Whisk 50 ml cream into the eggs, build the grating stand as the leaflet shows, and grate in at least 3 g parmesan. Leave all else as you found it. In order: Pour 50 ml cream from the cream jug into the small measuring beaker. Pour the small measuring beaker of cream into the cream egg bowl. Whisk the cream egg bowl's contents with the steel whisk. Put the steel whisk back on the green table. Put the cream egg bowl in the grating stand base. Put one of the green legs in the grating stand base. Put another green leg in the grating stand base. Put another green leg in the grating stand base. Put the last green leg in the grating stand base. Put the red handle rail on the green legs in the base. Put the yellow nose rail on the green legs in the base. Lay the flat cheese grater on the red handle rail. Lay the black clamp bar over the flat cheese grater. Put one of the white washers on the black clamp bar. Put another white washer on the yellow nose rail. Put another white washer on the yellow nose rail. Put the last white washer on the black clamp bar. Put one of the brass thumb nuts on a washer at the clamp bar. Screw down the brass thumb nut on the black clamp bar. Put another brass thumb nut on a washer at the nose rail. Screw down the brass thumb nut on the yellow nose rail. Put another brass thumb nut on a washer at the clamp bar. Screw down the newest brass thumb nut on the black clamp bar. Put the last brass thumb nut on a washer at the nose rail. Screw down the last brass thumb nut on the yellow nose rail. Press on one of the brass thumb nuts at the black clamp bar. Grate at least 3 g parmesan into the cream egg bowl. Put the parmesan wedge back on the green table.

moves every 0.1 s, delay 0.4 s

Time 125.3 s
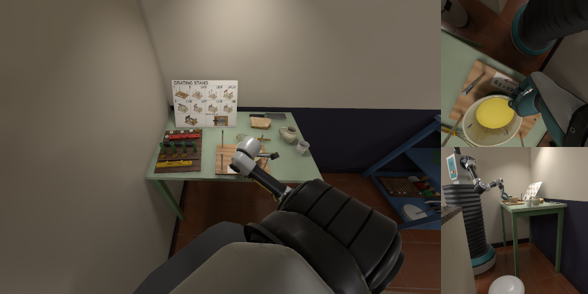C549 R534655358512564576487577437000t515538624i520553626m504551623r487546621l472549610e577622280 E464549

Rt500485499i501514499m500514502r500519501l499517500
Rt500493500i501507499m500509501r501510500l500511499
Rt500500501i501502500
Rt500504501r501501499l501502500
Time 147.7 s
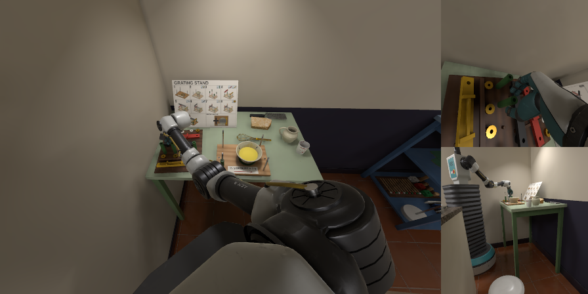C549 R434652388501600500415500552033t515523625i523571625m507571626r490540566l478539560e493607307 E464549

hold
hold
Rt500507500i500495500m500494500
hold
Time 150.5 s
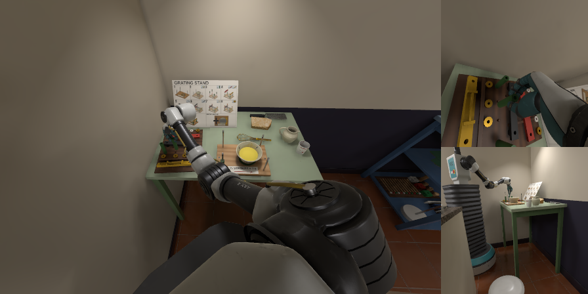C549 R441640385498600500409498542010t516535624i524561625m506560625r490541556l478541551e498610308 E464549

R560490491499483502500m500490495
R560489493500484501500
R559489497500484500500
R560488500501483499500
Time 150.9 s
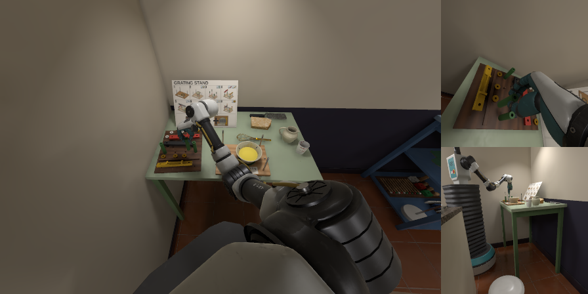C549 R464635380493600498402493519010t516536624i524561625m506560625r490543556l478542551e523617312 E464549

R558486503501482499500
R558483507502482497500
R554481511502482496500
R548480515502482495500t500517494i497491497m500491496
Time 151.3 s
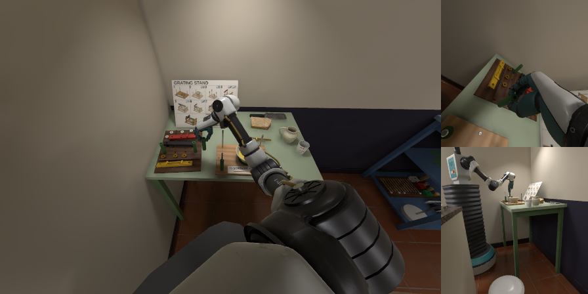C549 R486632378493600498400493498010t516535624i525561625m506559625r490543556l478542551e547612317 E464549

R535483513502485496500t500513495i498493497m500493497
R519489507t500514495i498492497
R506496501500497499500t500514495
Ri498493498m500494497
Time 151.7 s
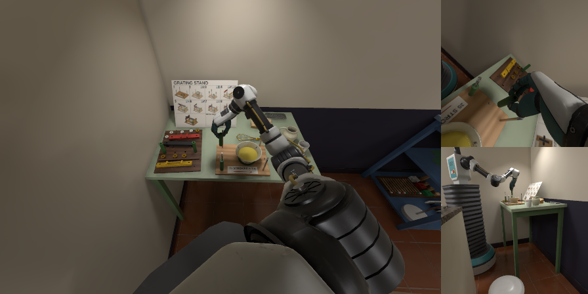C549 R506626382498600499403498475010t516535624i524561625m506559625r490543556l478542551e559601322 E464549

hold
B500500499
B500504491
B500512475
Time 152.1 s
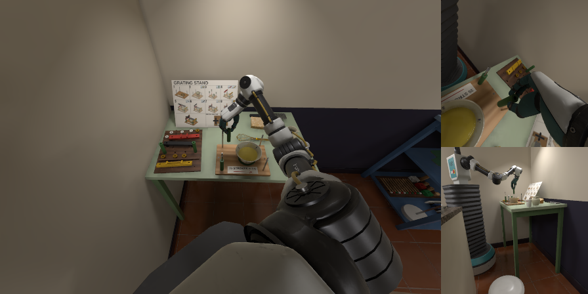C549 R511624385499600500405499467011t515535624i524561625m506559625r490543556l478542551e559599325 E464549

B501520457
B502527444
B502531434
B502533430
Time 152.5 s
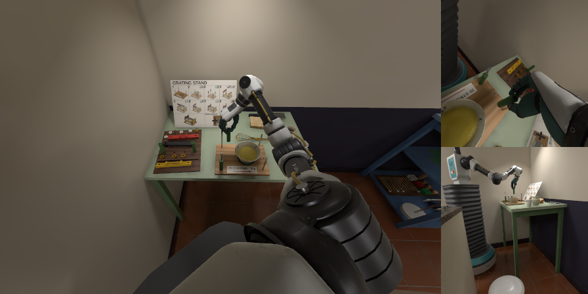C549 R511624384499600499405499468011t515535624i524562625m506560625r490543556l478542551e558599323 E464549

B502532431
R501499501 B502529439
B501522452
B501515467
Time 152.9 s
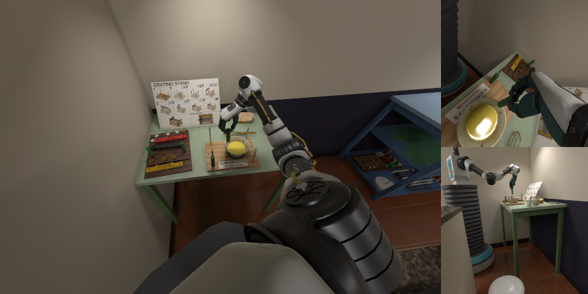C549 R511624384500600500405500468011t515535624i524562625m506560625r490543556l478542551e559599325 E464549

B500506485
hold
hold
hold
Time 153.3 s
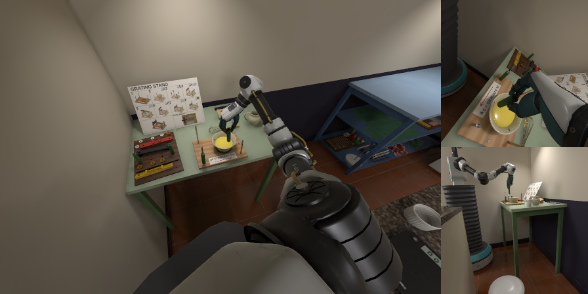C549 R512624385500600500405500468011t515535624i524562625m506560625r490543556l478542551e560599327 E464549

hold
hold
hold
hold
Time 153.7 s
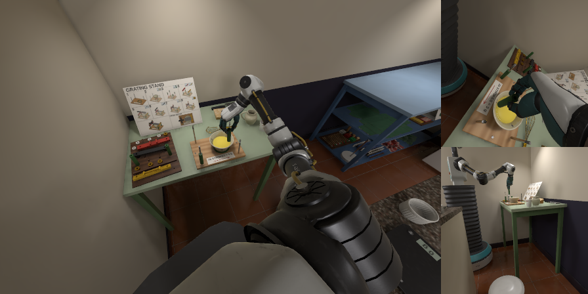C549 R511624385499600499405499468011t515535624i524562625m506560625r490543556l478542551e559598324 E464549

Rt499513495i499492497
hold
hold
hold
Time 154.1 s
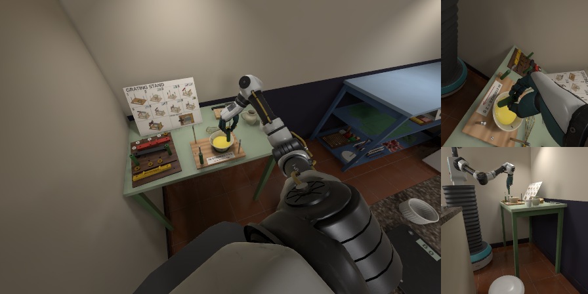C549 R511624385500600500405500468011t515535624i524562625m506560625r490543556l478542551e559599325 E464549

R513493498
R526488498
R534485498
R530487498
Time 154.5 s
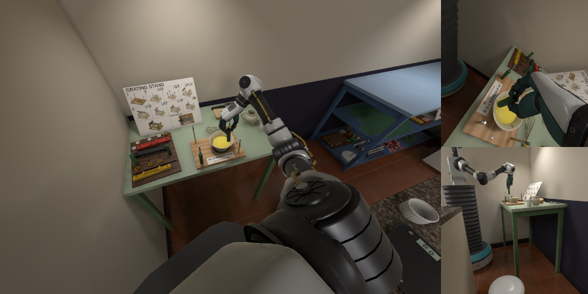C549 R511624385500600500405500468011t514534624i524561625m506560625r490543556l478542551e559599325 E464549

R525491498
R520495499
R512498499t501514496i498493498
hold
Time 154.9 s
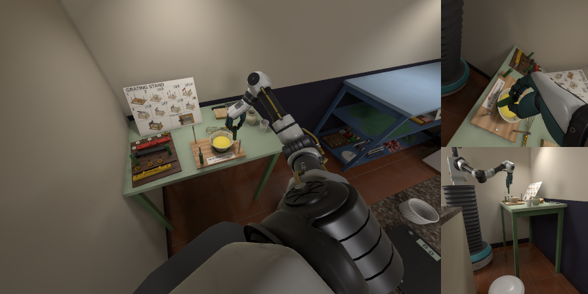C549 R520621384500600500405500468011t514534624i524561625m506560625r490543556l478542551e567595324 E464549

hold
hold
R499501498
R500504498
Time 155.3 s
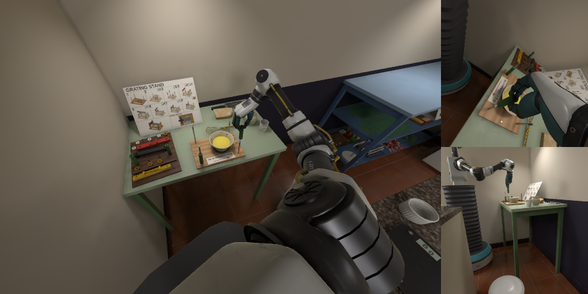C549 R527619385500600500405500468011t515534624i524561625m506560625r490543556l478542551e573590323 E464549

R500504498
hold
R499499499
hold
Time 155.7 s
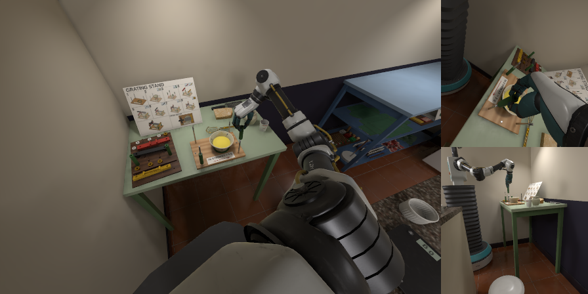C549 R527620384500600500405500468011t515535624i524561625m506560625r490543556l478542551e574590323 E464549

hold
R499500499
R499502499
R499504499
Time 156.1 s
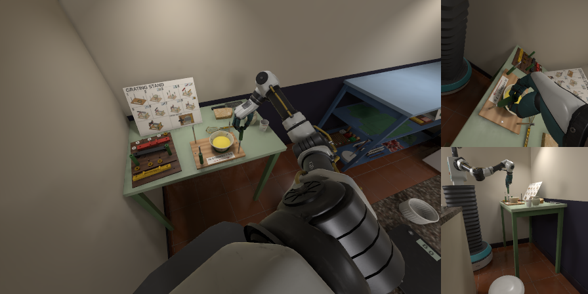C549 R527621385500600500405500468011t515535624i524561625m506560625r490543556l478542551e573591323 E464549

R499504499
hold
hold
hold
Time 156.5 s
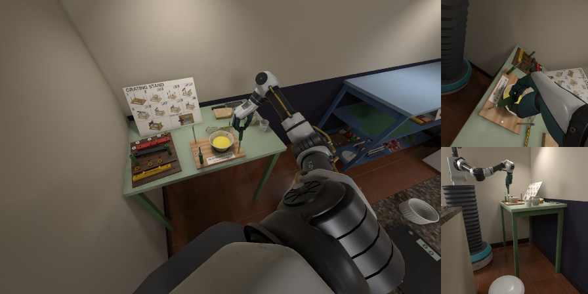C549 R527622385500600500405500468011t515535624i524561625m506560625r490543556l478542551e573591323 E464549

R500500498t502515495i499494498
R500513498
R500530499
R499543499
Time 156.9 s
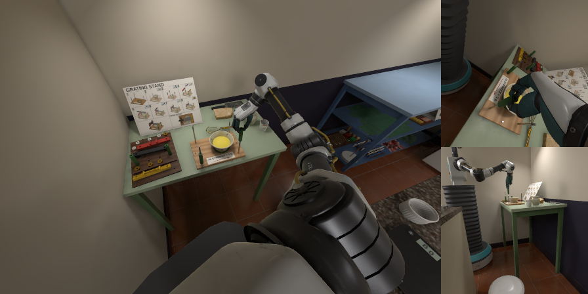C549 R527623385500600500405500468011t515535624i524561625m506560625r490543556l478542551e573592323 E464549

R500545499
R499540498
R499534498t501517494i499492498m499492497
R498526498t501519493i498491497m499491496
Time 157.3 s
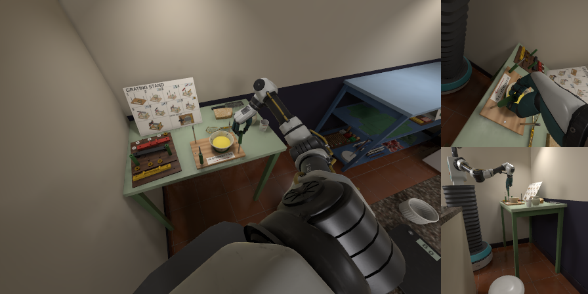C549 R527633385500600499405499468011t516535624i524562625m506560625r490543556l478542551e571595321 E464549

R498519498t501521492i498491497m500490496
R498511498i498491497m500491496
R499504498
hold
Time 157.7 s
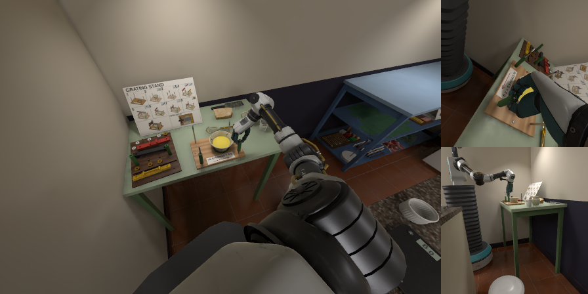C549 R527645385500600499405499468010t516535624i524561625m506559625r490543556l478542551e568600319 E464549

hold
hold
Rt501512496i499495498m500495498
Rt500501500i500499500m500499500
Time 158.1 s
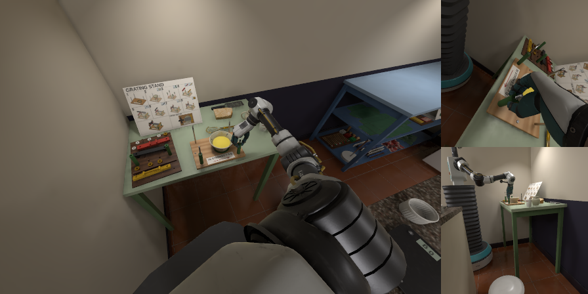C549 R527650385500600500405500468010t516535624i524561625m506559625r490543556l478542551e566602319 E464549

Rt500498500i500502500m500502500
Rt500496500i500504500m500504500
Rt500491500i500510500m500510500r500499502l500499501
Rt499490499m500511500r500498504l500498504
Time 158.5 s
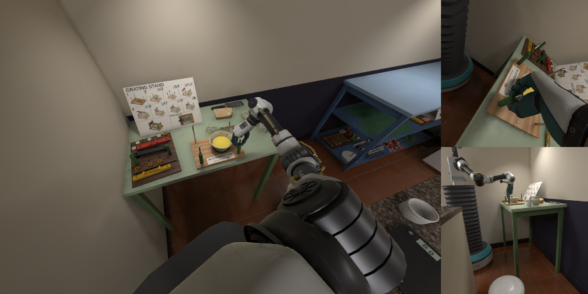C549 R527650385500600500405500468011t516534624i524561625m506559625r490543556l478542551e566602319 E464549

Rt499493499i500505500m500507500r500497505l501498506
Rt499498500r500499506l500500504
Rl500500502
Rm501500500r500501503l500500502
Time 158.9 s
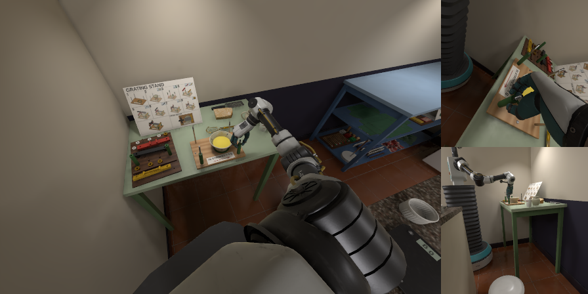C549 R527650385500600500405500468028t516525624i524570625m506568625r490542558l478541552e566602319 E464549

Rr500500502
Rr500500502
Rl501500501
R499496499r500499501
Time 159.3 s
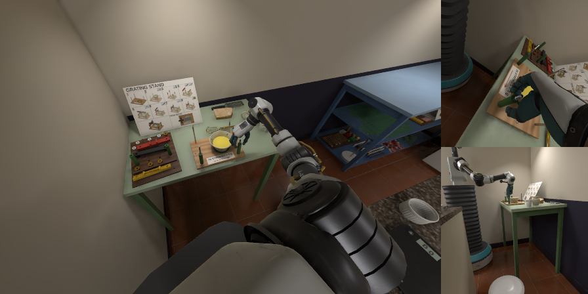C549 R527650385500600500405500468033t515523624i524571625m506570625r490541563l478540556e566602319 E464549

R499477499l500500501
R498456499
R487447499501503500500l500499501
R471454498500507500500
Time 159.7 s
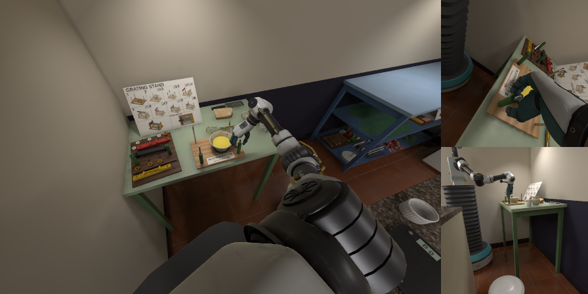C549 R527650385500600500405500468032t515523624i524571625m507570625r490541565l479540558e566602319 E464549

R453469497500509500500
R442482497500509500500
R436492498500509500500
R435497499500509500500
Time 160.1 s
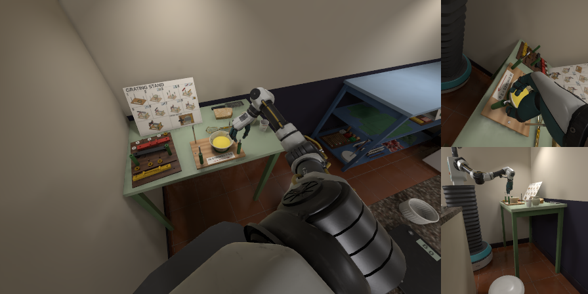C549 R524636385500600500405500470032t515523624i524571625m507570625r490540566l478539559e569598320 E464549

R435499499500509500500
R436500498500508500500
R437501497501508500500
R437502497501507500500
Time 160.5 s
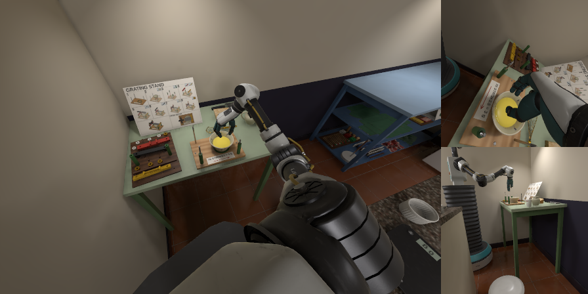C549 R500630384500600500401500483032t515523624i524571625m507570625r490540566l478539559e553605322 E464549

R436503497501507500500
R437504497500507500500
R437506497501508500500
R437507498501508500500
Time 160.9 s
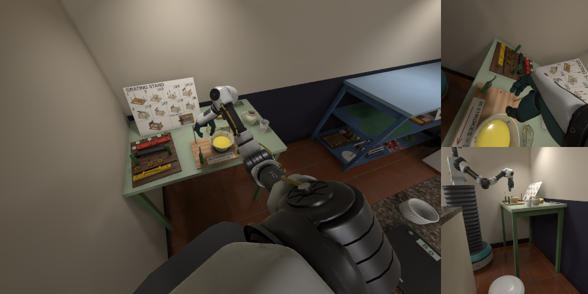C549 R477631384500600500400500493032t515523624i524571625m507570625r490540566l478539559e529610320 E464549

R437508498501509500500
R438511498501509500500
R442518497501510500500
R449525498501510500500
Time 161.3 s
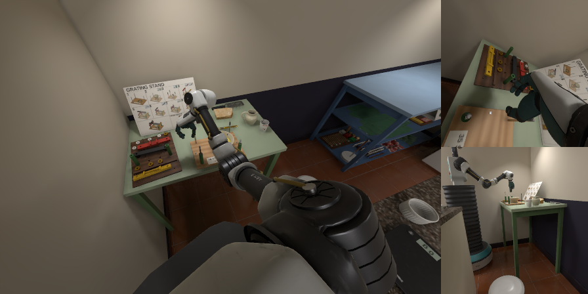C549 R456633384500600500400500502032t515523624i524571625m507570625r490540566l478539559e513608318 E464549

R466520498501508500500
R485510499
hold
hold
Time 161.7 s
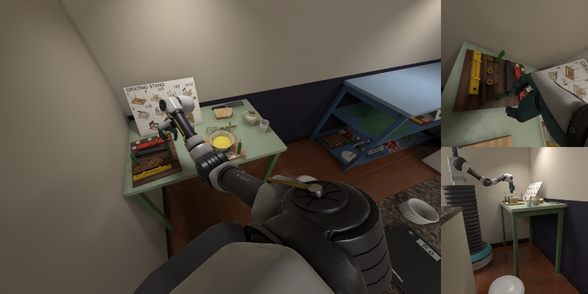C549 R432640383500600499401501515032t515523624i524571625m507570625r490540566l478539559e493601313 E464549

hold
hold
R499509499
R499518499
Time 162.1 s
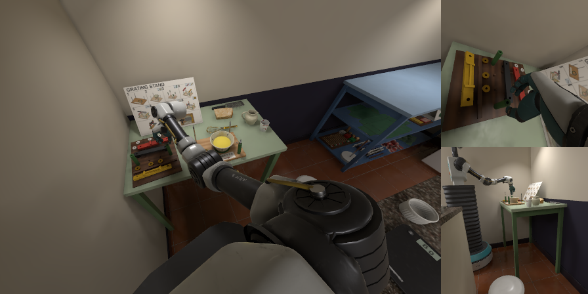C549 R428643383500600500402500519032t515523624i524571625m507570625r490540566l478539559e491599313 E464549

R499523499
R500518499
R500510499
R500503498
